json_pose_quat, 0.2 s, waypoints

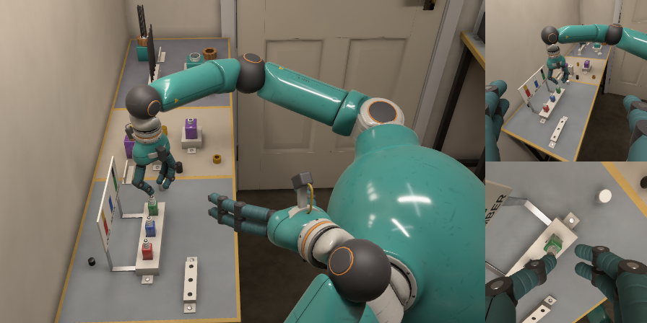R 566 -43 105, 0 -1 -100, -48 -88 1, 20, tips 0 -20 146, 12 18 147, -12 17 146. L 271 204 374, 64 -69 -33, -76 -62 -17, 126, tips 0 75 145, 12 -74 147, -12 -74 147. Base. Camera 164 754 937, 18 -73 -66, -97 -24 0
{"right": {"position": [0.566, -0.043, 0.105], "rotation": [0.003, 0.969, -0.246, -0.002], "gripper": 0.020, "thumb": [0.000, -0.020, 0.146], "index": [0.012, 0.018, 0.147], "middle": [-0.012, 0.017, 0.146]}, "left": {"position": [0.271, 0.204, 0.374], "rotation": [0.183, 0.714, -0.395, 0.549], "gripper": 0.126, "thumb": [0.000, 0.075, 0.145], "index": [0.012, -0.074, 0.147], "middle": [-0.012, -0.074, 0.147]}, "base": [0.000, 0.000, 0.000]}

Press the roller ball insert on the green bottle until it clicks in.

{"right": {"position": [0.566, -0.043, 0.092], "rotation": [0.005, 0.969, -0.246, -0.001], "index": [0.012, 0.017, 0.147], "middle": [-0.012, 0.018, 0.147]}, "left": {"position": [0.271, 0.204, 0.373]}}
